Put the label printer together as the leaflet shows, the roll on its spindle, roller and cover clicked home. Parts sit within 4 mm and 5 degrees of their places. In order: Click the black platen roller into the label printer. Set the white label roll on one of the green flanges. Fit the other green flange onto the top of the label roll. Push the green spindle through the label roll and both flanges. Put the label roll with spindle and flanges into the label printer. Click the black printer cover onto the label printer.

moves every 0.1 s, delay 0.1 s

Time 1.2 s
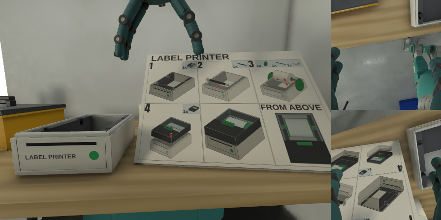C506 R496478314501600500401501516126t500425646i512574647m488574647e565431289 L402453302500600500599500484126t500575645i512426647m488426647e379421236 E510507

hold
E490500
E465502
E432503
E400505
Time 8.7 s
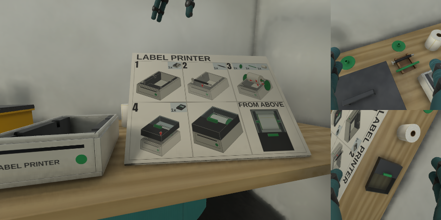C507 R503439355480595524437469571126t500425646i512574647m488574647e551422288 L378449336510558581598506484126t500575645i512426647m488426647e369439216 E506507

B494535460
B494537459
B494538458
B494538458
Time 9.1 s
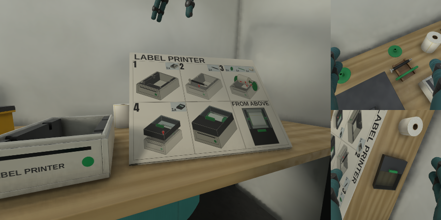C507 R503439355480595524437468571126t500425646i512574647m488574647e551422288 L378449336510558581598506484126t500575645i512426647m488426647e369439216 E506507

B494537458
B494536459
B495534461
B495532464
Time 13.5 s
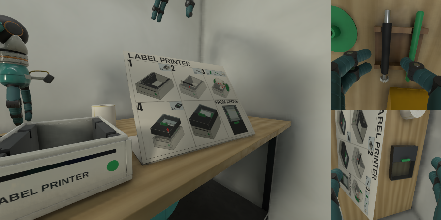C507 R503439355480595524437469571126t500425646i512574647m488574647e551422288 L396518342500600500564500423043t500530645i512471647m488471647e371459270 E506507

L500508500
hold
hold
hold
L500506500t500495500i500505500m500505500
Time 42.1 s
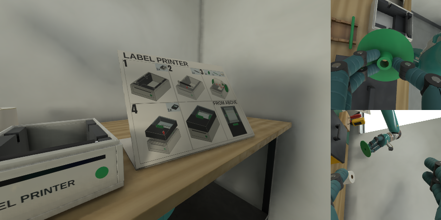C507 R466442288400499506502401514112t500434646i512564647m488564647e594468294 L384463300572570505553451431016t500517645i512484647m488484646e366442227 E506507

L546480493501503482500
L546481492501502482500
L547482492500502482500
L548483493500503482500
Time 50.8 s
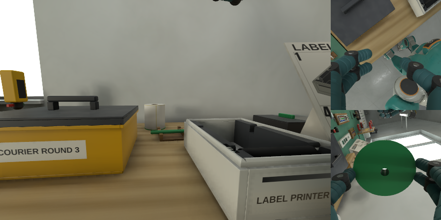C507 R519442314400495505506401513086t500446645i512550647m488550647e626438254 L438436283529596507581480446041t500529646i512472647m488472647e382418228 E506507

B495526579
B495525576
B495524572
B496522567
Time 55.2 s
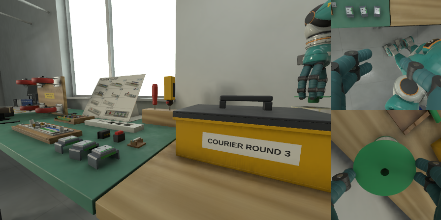C507 R618500357500600499411500454086t500446645i512550647m488550647e602443284 L438435283528596507581480446041t500529646i512472647m488472647e382418228 E506507

hold
hold
R496502501
R494505503
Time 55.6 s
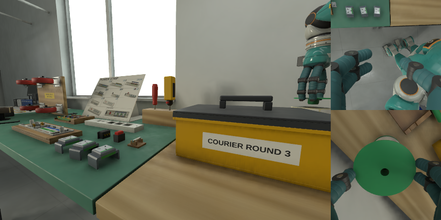C507 R617501357500600499411500454086t500446645i512550647m488550647e604443284 L438435283528596507581480446041t500529646i512472647m488472647e382418228 E506507

R496509502
R498513501
R500515500
R500514500
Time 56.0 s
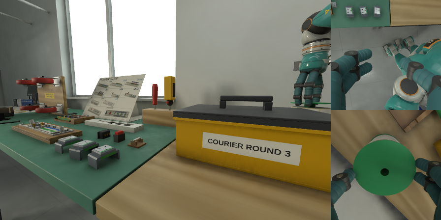C507 R616506357500600499411500454086t500446645i512550647m488550647e604445284 L438435283528596507581480446041t500529646i512472647m488472647e382418228 E506507

R500509500
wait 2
R500501500t500503500i500498500m500498500
R500500500t500501500i500501500m500501500
Rt500499500i500502500m500502500
Rt500497500i500503500m500503500
R500500500t500496500i500504500m500504500
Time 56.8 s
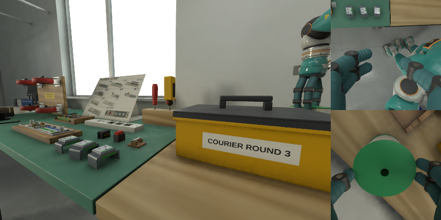C507 R616508357500600499411500454089t500445645i512552647m488551647e604446284 L438435283528596507581480446041t500529646i512472647m488472647e382418228 E506507

R500499500t500492500i500508500m500509500
R500494500t500495500
R500488500
R500486500
R500487500i500501500
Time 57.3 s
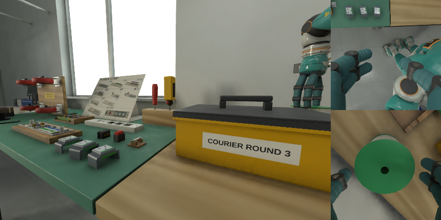C507 R616505357500600499411500454103t500439645i512559647m488559647e604445284 L438435283528596507581480446041t500529646i512472647m488472647e382418228 E506507

R500492500
hold
hold
R500494492500498501500t500505500i500496500m500496500
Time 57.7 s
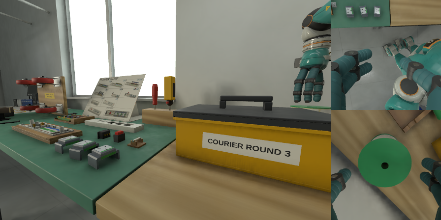C507 R616502357500600499411500454104t500439645i512560647m488560647e603444284 L438435283528596507581480446041t500529646i512472647m488472647e382418228 E506507

R500489482500496504500t500513500i500488500m500488500
R501493466499493508500i500488500m500488500
R503501454497489511500t500509500i500488500m500488500
R507508449495485515500t500504500i500488500m500488500
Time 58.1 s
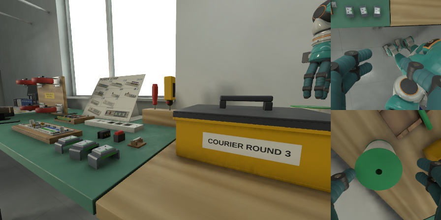C507 R616499349494600499414494449085t500448645i512551647m488551647e611440276 L438435283528596507581480446041t500529646i512472647m488472647e382418228 E506507

R511515451493482518500t500503500i500488500m500488500
R516521457491480519500t500505500i500488500m500488500
R520525463490479519500t500508500i500488500m500488500
R524531471489480518500t500509500i500490500m500490500
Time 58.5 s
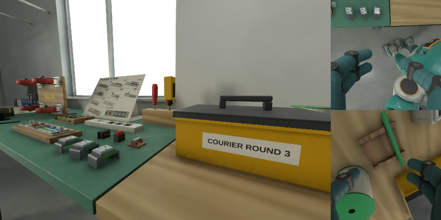C507 R620505328473595485435470430067t500453645i512538647m488538647e623444264 L438435283528596507581480446041t500529646i512472647m488472647e382418228 E506507

R524535479489483514500t500511500i500495500m500495500
R513532486493488509500t500512500i500496500m500496500
R502524490497494504500t500501500
R498512494499498501500t500502499i500495499m500495499
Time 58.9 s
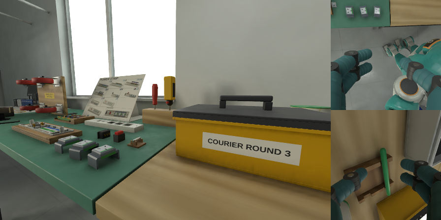C507 R629519318460584463462448423047t500465646i512529647m488529647e620458272 L438435284528596507581480446041t500529646i512472647m488472647e382418228 E506507

R499504498t500501500i500499500m500499500
Rt500506499i500498499m500498499
Rt500502500i500501500m500501500
Rt500501500i500499500m500499500
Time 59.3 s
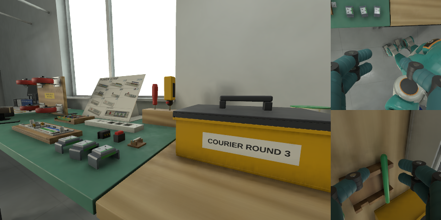C507 R628522316460583462464447423041t500468645i512526646m488526646e621459272 L438435283528596507581480446041t500529646i512472647m488472647e382418228 E506507

Rt500503500i500498500m500498500
R500501500t500504500
R499507498500499500500i500496500m500496500e499498500 Le499500500
R497513495500498500500t500504500i500496500m500496500
R495514494t500504501m500496501
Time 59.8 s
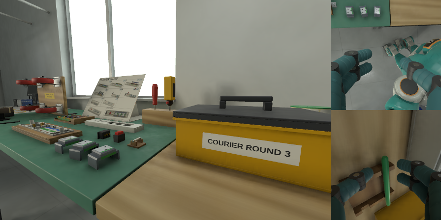C507 R628524316460583461464447423033t500473645i512523646m488523646e621459272 L438436283528596507581480446041t500529646i512472647m488472647e382418228 E506507

R495513494i500496500m500496500
R496508496t500504500i500496500m500496500
Rt500505500m500495500
Rt500506500i500496501m500495500
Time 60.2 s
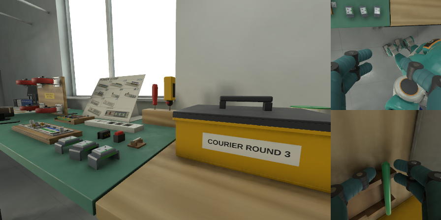C507 R626529314461583461465447423024t500477646i512519646m488519646e623459270 L438436283528596507581480446041t500529646i512472647m488472647e382418228 E506507

Rt500505500i500496500m500495500
Rt500505500i500496500m500495500
Rt500505500i500495500m500495500
Rt500505500i500495500m500495500
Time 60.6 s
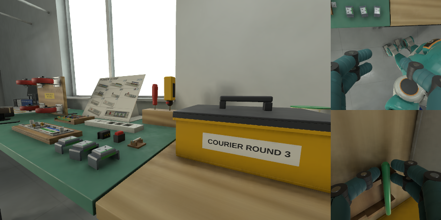C507 R626529314461583461465447423012t500484646i512514646m488513647e623459270 L438436283528596507581480446041t500529646i512472647m488472647e382418228 E506507

Rt500505500i500495500m500495500
Rt500500499i500495500m500500499
Rt500504498i500497499m500497498
Rt500509496i500494497m500493497
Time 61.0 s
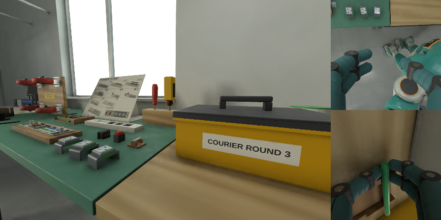C507 R626529314461583461465447423009t500485646i512511647m488512647e623459270 L438436283528596507581480446041t500529646i512472647m488472647e382418228 E506507

Rt500514494i500492496m500489496
Rt500514494
Ri500492496
E498500
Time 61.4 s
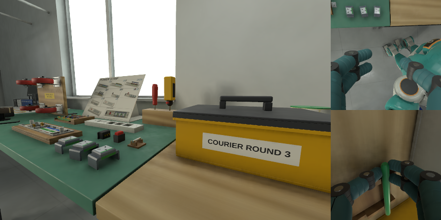C507 R626529314461583461465447423006t500487645i512511646m488511646e623459270 L438436283528596507581480446041t500529646i512472647m488472647e382418228 E506507

Rt500512495i500491496 E481498
E452495
E419491
E395488
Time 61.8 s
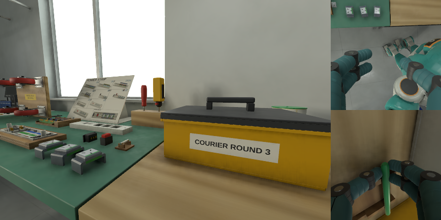C506 R610529333467583455478447418006t500487645i512511646m488511646e614459289 L429436272527596512589480460041t500529646i512472647m488472647e384418209 E496506

E388488
E401489
E432493
hold
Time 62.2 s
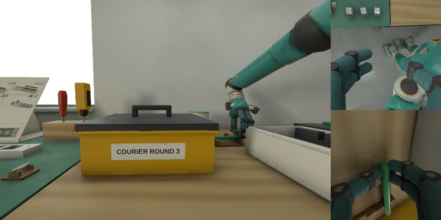C503 R560530368488583446512447416006t500487645i512511646m488511646e581460329 L417437241520596521598480498041t500529646i512472647m488472647e400419165 E473503

hold
hold
hold
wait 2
R500489500
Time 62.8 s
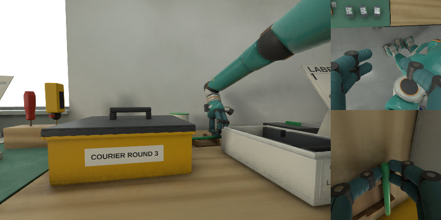C503 R548530372492583445519447417006t500487645i512511646m488511646e572460335 L416437234518596523598480506041t500529646i512472647m488472647e405420157 E468503

R501475501500499499500
R506462507501497494500
R510454513503494489500
R510451518505490483500
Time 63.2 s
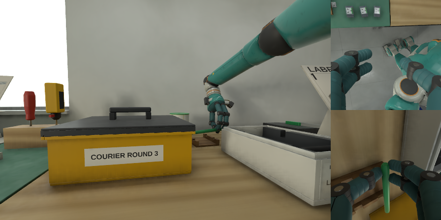C503 R550520374496584446519447417006t500487645i512511646m488511646e571456335 L416437234518596523598480506041t500529646i512472647m488472647e405420157 E468503

R508453521506488479500e458483504
R501456521508486476500e455481501
R494459519511485474500e460478497
R486465515513485474500
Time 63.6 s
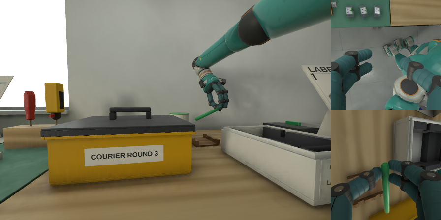C503 R553500382529585456518450415006t500487645i512511646m488511646e556449336 L416437234518596523598480506041t500529646i512472647m488472647e406420157 E468503

R481469513514484475500
R476471511515484477500
R471474509516485478500
R464475507518485479500e476486492
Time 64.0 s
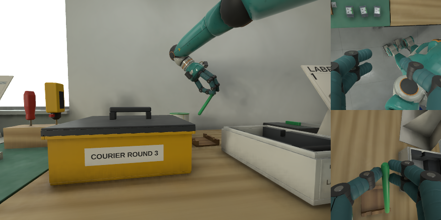C503 R547485389566574485522462410006t500487645i512511646m488511646e544438332 L416437234518596523598480506041t500529646i512472647m488472647e406420157 E468503

R458476506519485480500
R453478504519486482500
R449481502519487484500
R447485501517488486500
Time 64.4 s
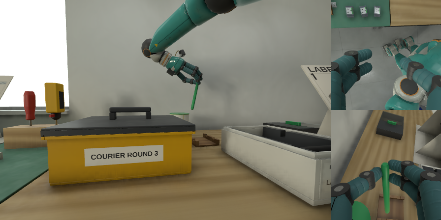C503 R526473392585547524535483408006t500487645i512511646m488511646e527433326 L416437234518596523598480506041t500529646i512472647m488472647e406420157 E468503

R447489500515490489500
R448497498513492491500
R453505497511493493500
R469513498507495495500
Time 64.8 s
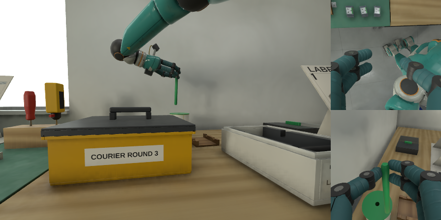C503 R503469392586525544546497411006t500487645i512511646m488511646e509440321 L416437234518596523598480506041t500529646i512472647m488472647e406420157 E468503

R486517499504497497500
R497512500
R500504500
hold
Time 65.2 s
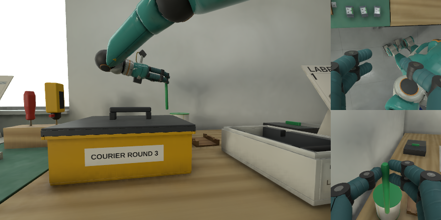C503 R497474392585519549549500413006t500487645i512511646m488511646e506443321 L416437234518596523598480506041t500529646i512472647m488472647e406420157 E468503

hold
R508501504
R516502509499500501500
R526502514
R530502517499500501500e526495511
